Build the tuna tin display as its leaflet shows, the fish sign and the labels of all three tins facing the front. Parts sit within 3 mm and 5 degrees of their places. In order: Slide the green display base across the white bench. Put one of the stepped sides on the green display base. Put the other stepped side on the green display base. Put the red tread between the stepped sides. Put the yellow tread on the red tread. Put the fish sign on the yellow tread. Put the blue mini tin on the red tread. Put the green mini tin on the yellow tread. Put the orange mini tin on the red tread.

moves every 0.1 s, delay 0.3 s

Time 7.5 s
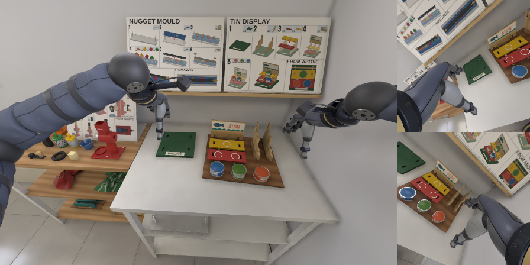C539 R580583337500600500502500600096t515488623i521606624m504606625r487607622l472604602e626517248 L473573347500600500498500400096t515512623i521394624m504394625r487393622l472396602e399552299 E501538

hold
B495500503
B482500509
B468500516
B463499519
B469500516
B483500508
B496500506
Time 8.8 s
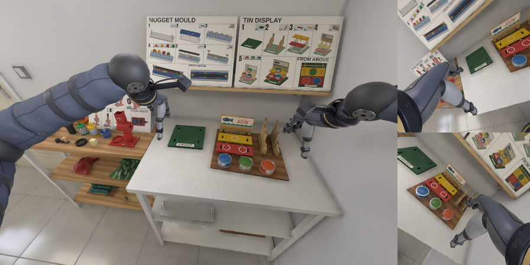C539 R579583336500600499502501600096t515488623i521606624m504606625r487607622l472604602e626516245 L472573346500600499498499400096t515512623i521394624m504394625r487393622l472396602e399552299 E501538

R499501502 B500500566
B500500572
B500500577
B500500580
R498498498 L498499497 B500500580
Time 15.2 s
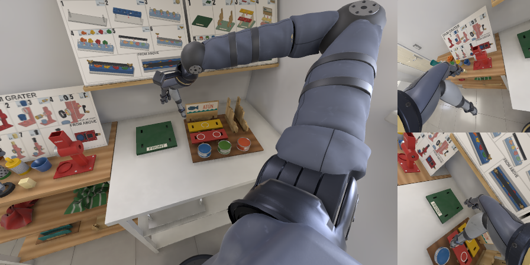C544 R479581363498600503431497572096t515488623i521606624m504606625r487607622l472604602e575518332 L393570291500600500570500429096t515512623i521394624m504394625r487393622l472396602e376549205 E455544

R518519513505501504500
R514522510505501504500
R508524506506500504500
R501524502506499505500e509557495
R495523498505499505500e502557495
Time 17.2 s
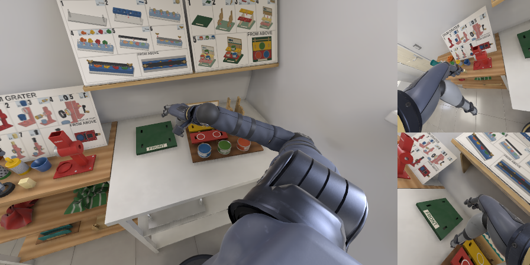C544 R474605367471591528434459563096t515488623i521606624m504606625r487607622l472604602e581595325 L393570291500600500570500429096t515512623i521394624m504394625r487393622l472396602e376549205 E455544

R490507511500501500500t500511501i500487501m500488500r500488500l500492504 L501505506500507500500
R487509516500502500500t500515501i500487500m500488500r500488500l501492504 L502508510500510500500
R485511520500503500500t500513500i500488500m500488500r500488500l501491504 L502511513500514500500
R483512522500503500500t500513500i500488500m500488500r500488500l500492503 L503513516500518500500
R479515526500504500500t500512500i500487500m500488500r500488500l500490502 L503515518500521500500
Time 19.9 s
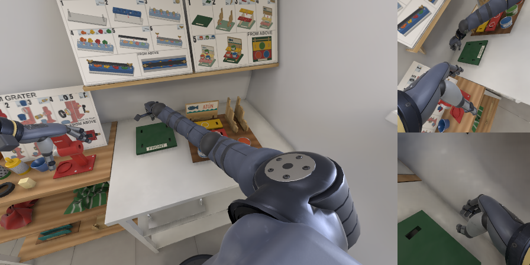C544 R432636422479591535452460578028t515526624i521569625m504569625r488569622l472571610e514600333 L400595322500600500460500408096t515512623i521394624m504394625r487393622l472396602e383566224 E455544

R500515499
R500514498
R502509494500500501500
R504504488
R507501481
R508501474t500496500
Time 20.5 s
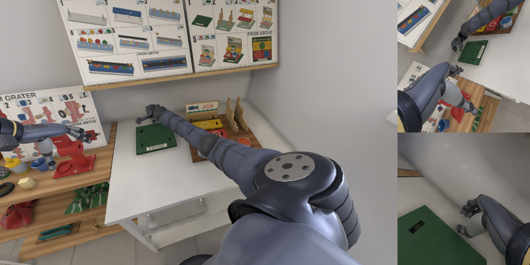C544 R433642422479591535452460578028t515526624i521569625m504569625r488569622l472571610e513602332 L400595322500600500460500408096t515512623i521394624m504394625r487393622l472396602e383566224 E455544

R509502470t500494501e525518490
R510503468t500492501
R510503468t501490502
R510504468t501489502
R510504467t501487502
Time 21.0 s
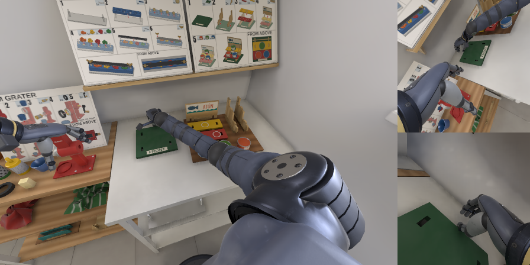C544 R436642411478591535452459578022t515532623i521569625m504569625r488569622l472571610e523610328 L400595322500600500460500408096t515512623i521394624m504394625r487393622l472396602e383566224 E455544

R510504466t501485502
R510505467t501484503
R510505468t502484502
R510506468t502483502
R509506471t502484502
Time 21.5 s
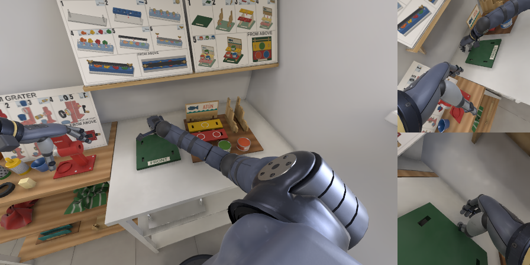C544 R440641395478591535453458578023t515531623i521569625m504569625r488569622l472571610e533618321 L400595322500600500460500408096t515512623i521394624m504394625r487393622l472396602e383566224 E455544

R506505479t501485502
R503502488t501486502e506501497
R501493496t501490501e502497504
R500484502t500494500
R499480504t500500499
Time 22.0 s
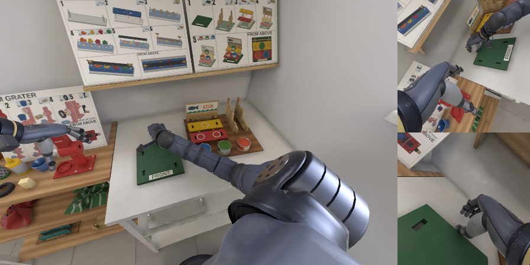C544 R445642381478591535452459578032t515522625i521569625m504569625r488569622l472571610e540623314 L400595322500600500460500408096t515512623i521394624m504394625r487393622l472396602e383566224 E455544

R498482504t499509499 L500499499
R499490502t499511499
Rt499509499
hold
hold
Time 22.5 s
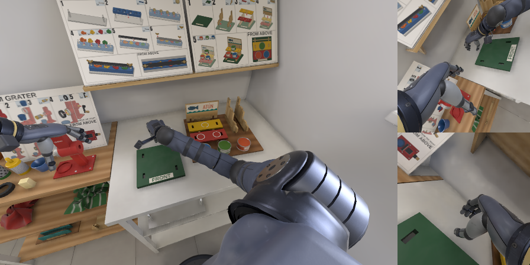C544 R445635381478591535452459578038t516516625i521569625m504569625r488569622l472571610e540621317 L400595322500600500460500408096t515512623i521394624m504394625r487393622l472396602e383566224 E455544

Rt500501500 L500500500
hold
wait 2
R506499502500498498500
R512498504500495497500
R520496506500492496500
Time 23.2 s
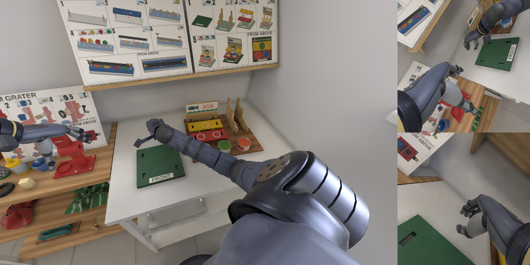C544 R445634381478591535452459578029t515525624i521569625m504569625r488569622l472571610e540620317 L400595321500600500460500408096t515512623i521394624m504394625r487393622l472396602e383566224 E455544

R526495507501491495500
R534493510502490494500
R540492512503488493500
R550490515504486492500
R558489516505484491500
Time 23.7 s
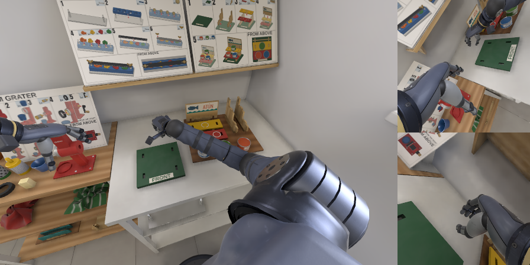C544 R454632384481592533441462571029t515525624i521569625m504569625r488569622l472571610e549616322 L400595321500600500460500408096t515512623i521394624m504394625r487393622l472396602e383566224 E455544

R562488518505482490500e563430513
R561487518504482490500
R554489516504485492500
R546491513503487493500
R541492511503488493500
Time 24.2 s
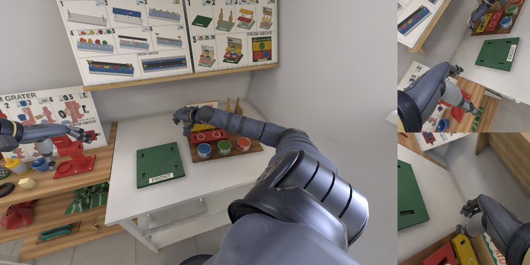C544 R483627392486592537418469548029t515525624i521569625m504569625r488569622l472571610e579593328 L400595321500600500460500408096t515512623i521394624m504394625r487393622l472396602e383566224 E455544

R536492511503490494500
R530494509502492495500
R527495508502493496500
R527495508502492496500
R532494509502491495500e506489494
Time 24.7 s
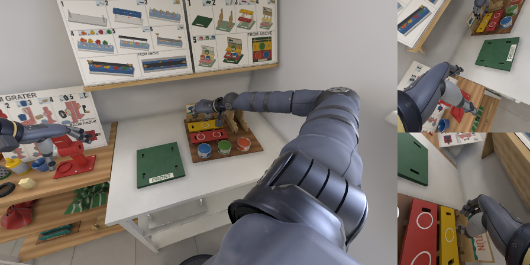C544 R506622399490591540406478526029t515525624i521569625m504569625r488569622l472571610e592557329 L400596322500600500460500408096t515512623i521394624m504394625r487393622l472396602e383566224 E455544

R540491511503489493500
R547490513504486493500
R549491513504485493500
R546491513504486493500
R542497512505487493500
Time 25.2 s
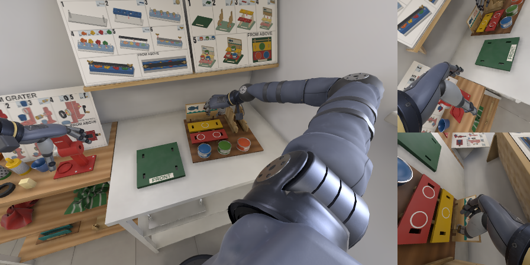C544 R524619404492590543401487509029t515525624i521569625m504569625r488569622l472571610e595547326 L400596321500600500460500408096t515512623i521394624m504394625r487393622l472396602e383566224 E455544

R537504510505488494500
R526508507504491496500
R517508505503494497500
R508506502502496498500
hold
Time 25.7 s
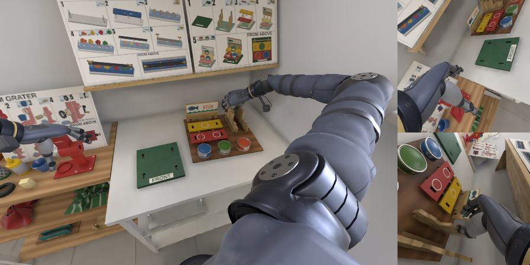C544 R546617410491587548401498485029t515525624i521569625m504569625r488569622l472571610e597546324 L400596321500600500460500408096t515512623i521394624m504394625r487393622l472396602e383566224 E455544

R500500500
hold
hold
hold
hold
R499504502t500501500r500496500l500496500
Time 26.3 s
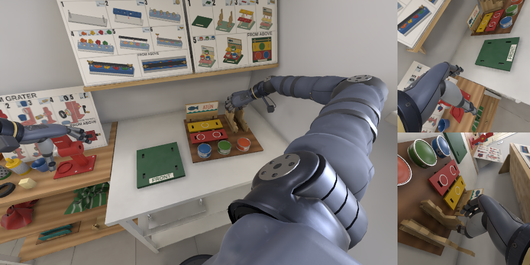C544 R549619411490586549402500480029t515525624i521569625m504569625r488569622l472571610e597548325 L400596321500600500460500408096t515512623i521394624m504394625r487393622l472396602e383566224 E455544

R499509505t501508498i500496499m500498499
R499514508t500503500i500497500m500497500
R499516509499501500500t500506499i500497499m500499500
R498517509t501514496i500493498m500497499
R497516509500500500500t500501500i500499500m500500501
R498514507t501507498i500496499m500497499
